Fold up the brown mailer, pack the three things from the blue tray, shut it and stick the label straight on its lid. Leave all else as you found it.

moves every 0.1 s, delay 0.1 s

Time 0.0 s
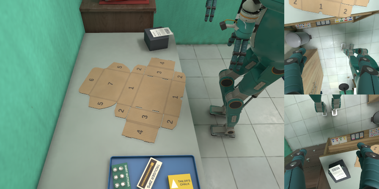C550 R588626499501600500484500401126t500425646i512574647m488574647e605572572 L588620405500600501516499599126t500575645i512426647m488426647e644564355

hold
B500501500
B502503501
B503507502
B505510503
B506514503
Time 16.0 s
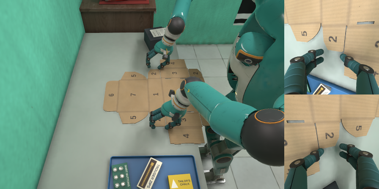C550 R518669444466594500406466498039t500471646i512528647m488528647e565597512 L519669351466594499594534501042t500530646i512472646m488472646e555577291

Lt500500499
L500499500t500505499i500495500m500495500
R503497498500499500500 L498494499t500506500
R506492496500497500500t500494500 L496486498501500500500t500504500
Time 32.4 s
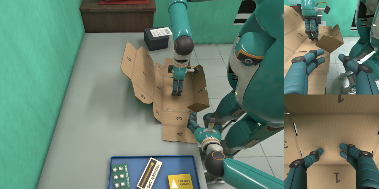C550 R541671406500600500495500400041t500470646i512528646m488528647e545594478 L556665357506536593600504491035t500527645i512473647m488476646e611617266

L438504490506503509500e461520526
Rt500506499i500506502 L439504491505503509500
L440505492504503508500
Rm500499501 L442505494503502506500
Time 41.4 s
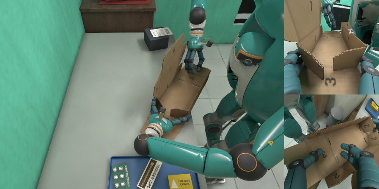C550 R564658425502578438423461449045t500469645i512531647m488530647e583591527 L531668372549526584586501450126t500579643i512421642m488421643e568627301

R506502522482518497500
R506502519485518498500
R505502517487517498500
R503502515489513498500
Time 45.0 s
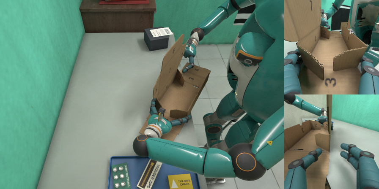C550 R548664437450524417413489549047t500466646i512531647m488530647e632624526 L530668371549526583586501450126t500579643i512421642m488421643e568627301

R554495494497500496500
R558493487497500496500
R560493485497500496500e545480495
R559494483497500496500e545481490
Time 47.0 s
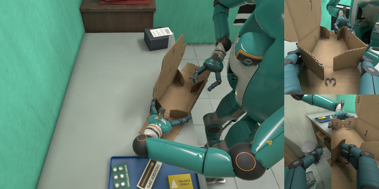C550 R571665404452537421415500552045t500469645i512532647m488530647e612626523 L530668371549526583586501449126t500579643i512421642m488421643e568627301

R500499498
R500500499i500499500
hold
Ri500498500
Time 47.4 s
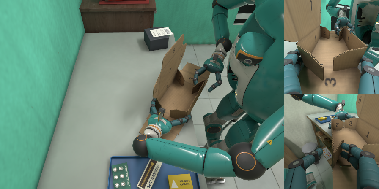C550 R571664403452537421415500552045t500469645i512532647m488530647e610627522 L530668371549526583586501449126t500579643i512421642m488421643e568627301

hold
R501500501t500504500i500499500m500496500
R504499506498499501500t500504499i500497499m500497499
R509499513497499502500t500514496i500488497m500489497
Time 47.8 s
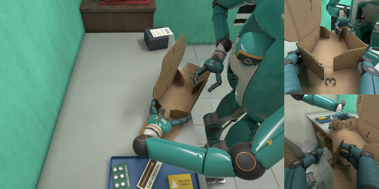C550 R572664403452537420414500552043t500470645i512532647m488529647e611627522 L530668371549526583586501449126t500579643i512421642m488421643e568627301

R517499521496499502500t500518494i500484496m500487496
R522499527495499503500t500510497i500490498m500492498
R523501525498500506500t500503500i500495500m500497500e568487506
R521503519502502509500t500488505i500506503m500507503
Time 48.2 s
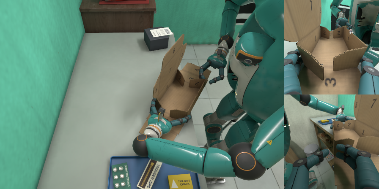C550 R579664413451530418414499551017t500485641i512520644m488518643e628622527 L530668371549526583586501449126t500579643i512421642m488421643e568627301

R517503514504503510500
R515506514508503511500t500491503m500506502
R513507513512503512500 L503503500500498499500
R511507512513503513500e527491492 L504503500500497499500
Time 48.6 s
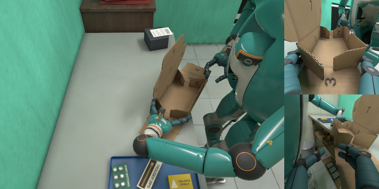C550 R586666420444529423417481553034t500474646i512525647m488524646e657620522 L531668371549526583586501449126t500579643i512421642m488421643e568627301

R509508516515501515500e499485509 L506503500499495500500
R508509524516498517500e478478522 L508503499499491500500
R505510532515494520500 L510503499500488499500
R499509537513492523500 L512502498500486500500
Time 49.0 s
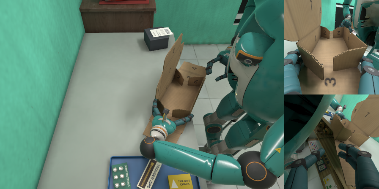C550 R589669428437532430425452545035t500473646i512526647m488525646e659613524 L533668371541526588591500458126t500579643i512421642m488421643e573628296

R494511540511490524500 L514502499501484500500
R490512541510489524500 L515502499501483500500
R483513540508490525500 L515501500500483500500e537501475
R475515537506490525500 L515500502500483500500e535499478
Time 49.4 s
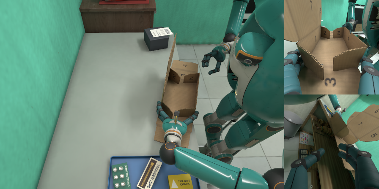C550 R586674445438522425442422525035t500473646i512526647m488525646e641604534 L538668371521526594598500478126t500579643i512421642m488421643e587630285

R470518533505492526500 L513500502501485500500
R470519529504494526500 L511500502501487500500
R475519524504497526500 L509499502501490500500
R479519519503499526500 L506499501501493500500
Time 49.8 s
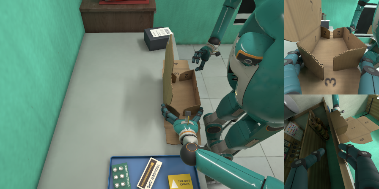C550 R574681459441503419475404514035t500473646i512526647m488525646e633611532 L543669372502526596600500498126t500579643i512421642m488421643e599630278

R483517510502502522500 L503499501501496500500
R483515503502503518500
R480509496501503512500
R475504489500502506500
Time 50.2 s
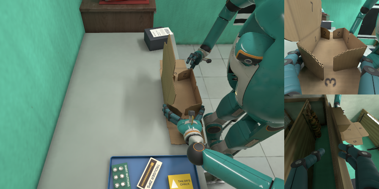C550 R567687463441488420505401512035t500473646i512526647m488525646e630625525 L544668372497526597600500503126t500579643i512421642m488421643e604630277

R477500488500501502500
R483500491
R491500495
hold
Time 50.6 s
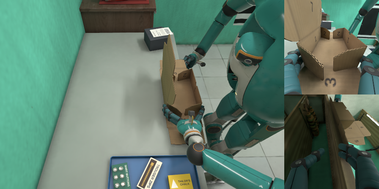C550 R558688458441485421509401512035t500473646i512526647m488525646e626631521 L544668372497526597600500503126t500579643i512421642m488421643e604630277

hold
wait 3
L500501500
hold
hold
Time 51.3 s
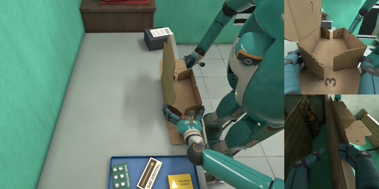C550 R558687458441486421509401512035t500473646i512526647m488525646e625631521 L544669372497526597600500503126t500579643i512421642m488421643e604631277

hold
Lt500491503i500507503m500507503
Lt500498501i500502501m500502501
Lt500501499i500499499m500499499
L501500500t500502499i500497498m500498498
Lt500502499m500498498
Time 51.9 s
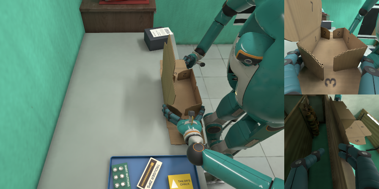C550 R558688458441486421509401512035t500473646i512526647m488525646e625631521 L544669372497526597600500503126t500581642i512420642m488420642e604631277

Lm500499499
hold
Lt500498501
hold
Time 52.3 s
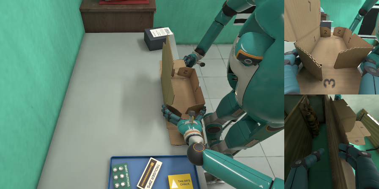C550 R558688458441486421509401512035t500473646i512526647m488525646e625631521 L544669372497526597600500503126t500585640i512416640m488417640e604631277

Lt500496502i500502501m500501501
hold
Lt500494503i500498500m500499500
Lt500488505i500503502m500505502
Lt500482507i500510505m500511505
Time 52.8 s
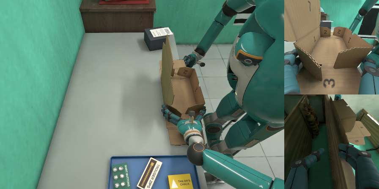C550 R558688458441486421509401512035t500473646i512526647m488525646e625631521 L544669372497526597600500503126t500584641i512415639m488416640e604631277

Li500514506m500513506
Li500513506m500514506
Lt500489504m500513505
R500498500
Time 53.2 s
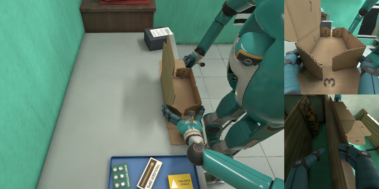C550 R558688458441486421509401512035t500473646i512526647m488525646e625631521 L544669372497526597600500503126t500576644i512419641m488419642e604631277

R500493499502499499500 Lt500487505i500511504
R499484499504498497500 Lm500512505
R497472500507496495500
R496464499510495493500e493450528
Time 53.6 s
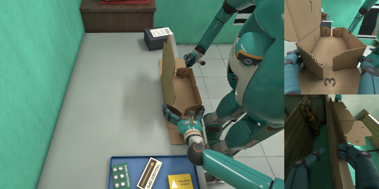C550 R558684458442489420506401509034t500473646i512526647m488524646e626627524 L544669372497525597600500503126t500578644i512420642m488420642e604631277

R493460497513494492500m500504501
R494462494514492492500m500503501
R495467490514491492500m500503501
R494470486515490492500 Li500513506
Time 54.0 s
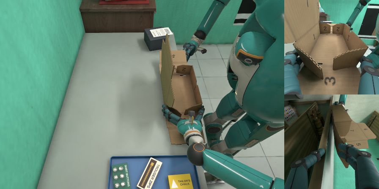C550 R556669456449510415495400491034t500473646i512525647m488525646e622604535 L544668372497525597600500504126t500578643i512418640m488419642e604630277

R493473483515490493500m500500499
R491475480514489494500m500499500 Lt500486505i500516507
R490480477512489495500
R488483475510489496500i500504501 Lt500487505i500519509
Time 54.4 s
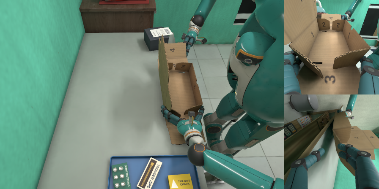C550 R554658450464533413488406469034t500473646i512523646m488526646e613586537 L543668372495525597600500505126t500579643i512414639m488418641e605631277

R487487474509488497500 Li500521509
R486490473509488497500i500505501
R486492474509488498500i500505501 Lt500481505i500513505m500513505
R485495473510487500500i500505501 Lt500482503i500509504m500510504
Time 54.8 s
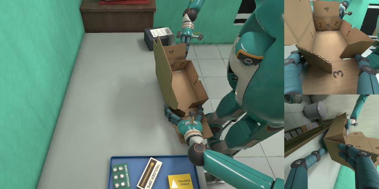C550 R550653439481546413491411455034t500473646i512524646m488525647e599579535 L544669372496525597600500504123t500569647i512429646m488429646e604631277

R486499473511487501500 Lt500484502i500508504m500509504
R487501478513489504500i500504501 Lt500492499i500506503
R490503484514493507500 Lt500501498i500503502m500501500
R494505487514496507500i500507502 Lt500507498i500501501m500497499
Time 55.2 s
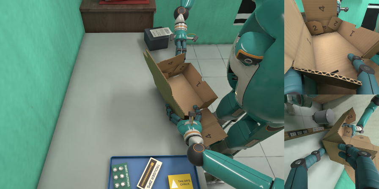C550 R545652429495560420502420440033t500473646i512522645m488525647e581572526 L544669372497526597600500504098t500551650i512433649m488439650e604631277

R497505488515499506500i500510503 Lt500510498i500499500m500494498
R498506489516501504500i500514504 Lt500509498i500499500m500493498
R498506491516502503500i500518505 Lt500507498i500499499
R498505495515503502500i500517504 Li500498499
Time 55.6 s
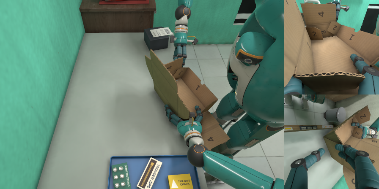C550 R544654426493573432511433427030t500473646i512516644m488525647e565555512 L544669371496525597600500504109t500559648i512430648m488435649e605631277

R498504498512503502500e480470451 Lm500497499
R498504498509502501500e488486469 Lt500502500i500499500
R500505497508501501500e490492476 Lt500502500
R500504496509501501500i500506501e491493475 Lm500498499
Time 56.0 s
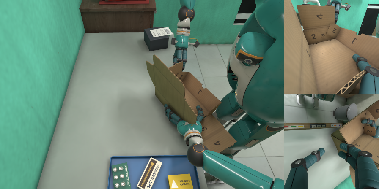C550 R543657425488585449510450414036t500473646i512529648m488525647e556542492 L544669372497525597600500503119t500565646i512426646m488430648e604631277

R499506494512502501500e489490464 Lt500501500
R499509492516503501500i500505500e487489447
R499512492519504500500i500505500e487489435 L501500502499501500500
R500514493520504499500i500503500e490492430
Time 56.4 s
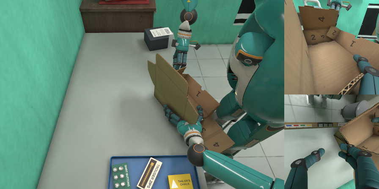C550 R542659425485592464509465407036t500473646i512529648m488525647e552537478 L544669372497525597600500503123t500567646i512425646m488428647e604631277

R498511496517503498500e496494440
R496505497513501497500i500498500e502495456
R495503497511501496500i500497499e503497466
R496503497509502495500i500496499e503499472
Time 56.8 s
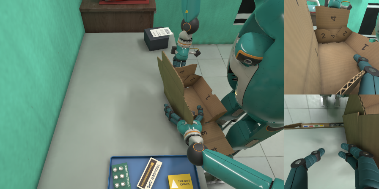C550 R541664424487598488505489401038t500473646i512532648m488525647e550535454 L544669372497526597600500503122t500567646i512427647m488428647e604630276

R497503498507502495500i500496499e502501476
R497501498505501497500i500497499
Ri500498500
Ri500499500
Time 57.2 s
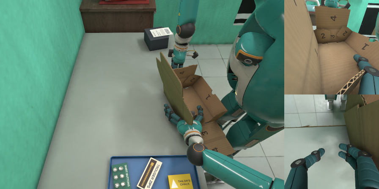C550 R540665424493600499503499400035t500473646i512526647m488525647e551534444 L544669372497526597600500503122t500567646i512427647m488428647e604630277

hold
hold
hold
R499499502500499500500t500497500i500503500m500503500e498501508
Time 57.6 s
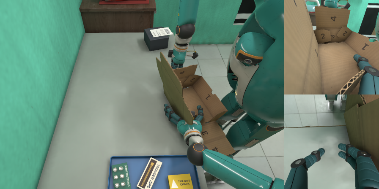C550 R540664423493600499503500400034t500473646i512525647m488525647e551534444 L544669372497526597600500503122t500567646i512427647m488428647e604630277

R498498506i500504500e497502516
R496497511501498500500t500498500e497502525
R494495516501497499500i500504500e497502533
R493495519500497499500e498503538
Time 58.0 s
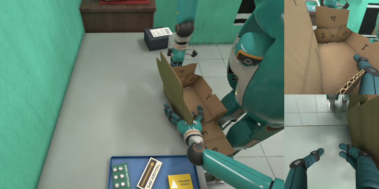C550 R539664426493600500505500400039t500471646i512527647m488528647e550535450 L544669372497526597600500503122t500567646i512427647m488428647e604630277

R493495522500497499500e499505542
R490493526500496500500i500501499e504505548
R489493530501496499500e506509553 L500500500
R488489531501496499500i500499500e511508554
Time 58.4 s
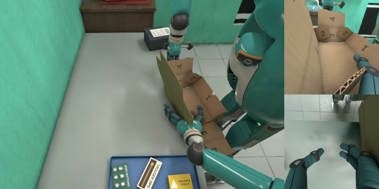C550 R535661435494600499510500400041t500471646i512530647m488528647e550536469 L544669372497526596600500503122t500567646i512427647m488428647e604630276

R489485528500496498500e515509552
R491470519500494499500e521503549
R495458508501493499500i500499500e523500541
R501454492501492498500e517496523
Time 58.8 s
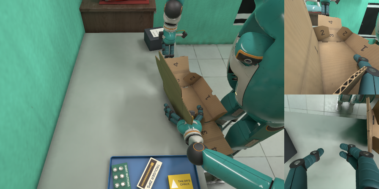C550 R531653446496600499517500401040t500471646i512529646m488528647e557539491 L544668372497526596600500503122t500567646i512427647m488428647e604630276

R505454476500493498500
R511464461500494498500
R514477451501495499500
R517490446501497499500e484488457
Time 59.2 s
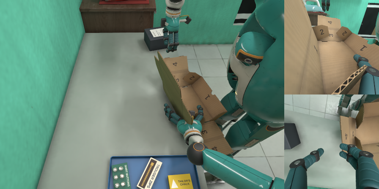C550 R533635438499600499527499404040t500471646i512529646m488528647e561535494 L544669372497526596600500503122t500567646i512427647m488428647e604630277

R519499443500498499500e482492450
R518506444e483498449
R517511447499499500500e485503450
R515518454499499500500e487508452
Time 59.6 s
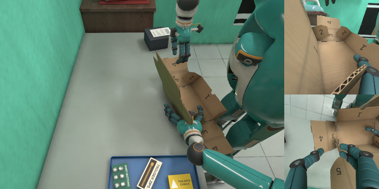C550 R540633414500600500530501405040t500471646i512529646m488528647e554532474 L544669372497526597600500503122t500567646i512427647m488428647e604630276

R513525462e488513457
R509521473
R505514484
R502507493
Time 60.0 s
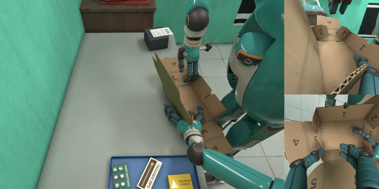C550 R546642398500600500531500405040t500471646i512529646m488528647e549536456 L544669372497526596600500503122t500567646i512427647m488428647e604630276

hold
hold
R500506499500499500500
R500514498
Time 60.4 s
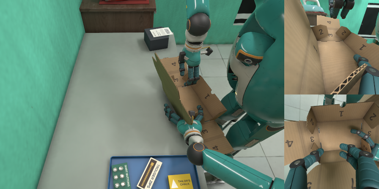C550 R546644396500600500531500405040t500471646i512529646m488528647e549537454 L544669372497526596600500503122t500567646i512427647m488428647e604630277

R499526495500499500500
R498535493500499500500e491522482
R499540493500498500500e492526480
R499539493500498500500e493527482
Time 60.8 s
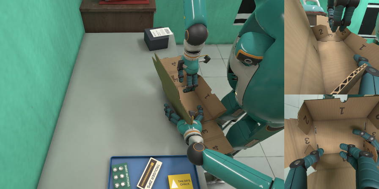C550 R546654394500600500533500406040t500471646i512529646m488528647e546544448 L544669372497526596600500503122t500567646i512427647m488428647e604630276

R499532494e495523486
R500528497e495520489
R499519499
R500515500
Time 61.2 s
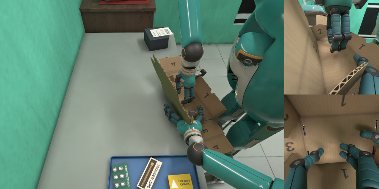C550 R546668391500600500534500406040t500471646i512529646m488528647e543554442 L544669372497526596600500503122t500567646i512427647m488428647e604630276

R500510500
R500508500
Rm500501500
Ri500500501
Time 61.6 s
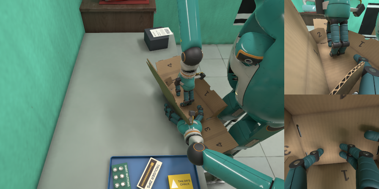C550 R546671391500600500534500406040t500470645i512528646m488527646e543557441 L544669372497526597600500503122t500567646i512427647m488428647e604630277

R500508501
hold
Rt500504499i500498500m500498500 Lt500501500
R499509501t500508499i500495500m500495500 L497500497t500510497i500493497m500492497
Rt500510498i500494499m500494499 L496501493t500525488i500480489m500479489
Rt500511498i500493499m500492499 L494502487t500532481i500473483m500471483
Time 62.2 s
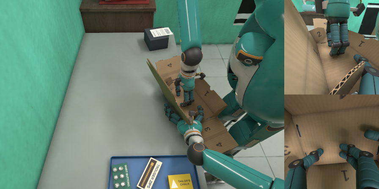C550 R546671391500600500534500406040t500470645i512528646m488527646e543557441 L544669372498526596600500503126t500569646i512426647m488427646e604630276

Rt500510498i500493499 L493503481t500527481i500477485m500476485
Rt500506499i500496500m500498500 L495502475500498500500t500519484i500487490m500486490
Rt500501501i500498501m500501501 L500501472t500507493
Rt500499501i500500501m500503501 L504501471500497500500t500501498
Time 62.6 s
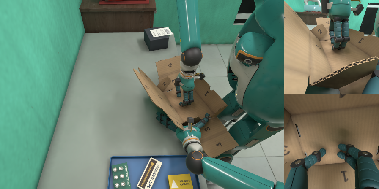C550 R546671391500600500534500406029t500477643i512524645m488522645e543557441 L542670364496526596600500504126t500601627i512399630m488399630e605629275

Rt500498501i500501501 L506501472500497500500t500501499i500499499e516489488
Rt500497501m500504501 L513500481500497500500
Rt500496501i500502501 L518499492500497500500
Rt500496502 L525499503501497500500
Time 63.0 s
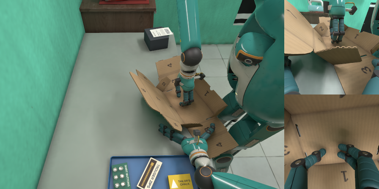C550 R546671391500600500534500406029t500477643i512524645m488522645e543557441 L546670353492526596600500508126t500602626i512398629m488397629e613625270

Rm500505502 L530499511501496500500
Rt500495502 L530500515500496501500
Ri500503502 L527501516500496502500
L521502516500494503500
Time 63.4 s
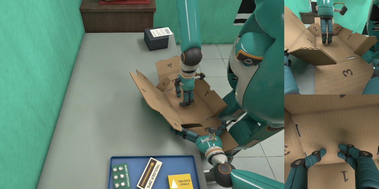C550 R546671391500600500534500406029t500477643i512525645m488522645e543557441 L558670357487526596599501513126t500602625i512398629m488397629e624624268

L514502516499491504500e521502502
L506502515499488504500e520504504
L501502513500486502500e519506506
L498501510500488501500i500502502
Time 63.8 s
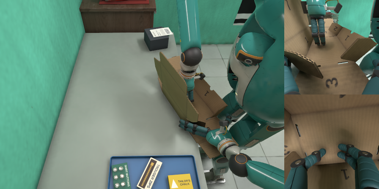C550 R546671391500600500534500406029t500477643i512524645m488522645e543557441 L564671363473526593596506526126t500602625i512396627m488397629e634625269

L498500507500492501500
Li500503502
L499500502500499500500
Li500504503
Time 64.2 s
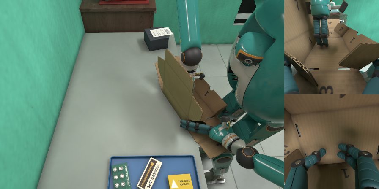C550 R546671391500600499534499406029t500477643i512524645m488522645e543557441 L564671366461526588592508538126t500602625i512396627m488397629e638627271

L500501501
hold
L499500499500501499500t500492507i500501501m500509505
L498498497501501498500t500488510m500514508
